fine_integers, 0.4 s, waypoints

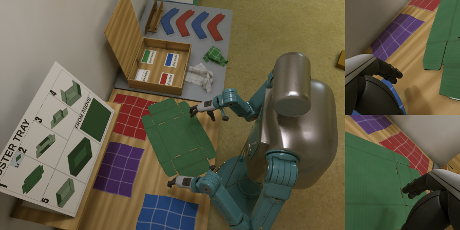R 402 -74 107, 0 0 -100, 100 0 0, 96, tips 15 -12 123, 21 106 124, 4 106 125. L 415 293 68, 0 0 -100, -100 0 0, 96, tips 15 12 123, 21 -106 124, 4 -106 125. Base. Camera 375 628 1256, 14 -50 -85, -97 -26 0
40230,-7429,10654,22204,22224,11,9600,1502,-1199,12308,2122,10562,12426,404,10631,12533,41500,29274,6824,-22203,22207,-20,9600,1513,1197,12310,2123,-10566,12424,411,-10620,12530,0,0,0

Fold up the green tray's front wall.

40260,-7431,10568,22212,22227,-5,9600,1500,-1198,12309,2123,10560,12426,403,10630,12534,42438,26311,6667,-20915,23435,-8,8778,1513,197,12410,2123,-9566,12524,411,-9620,12530,8,1,0
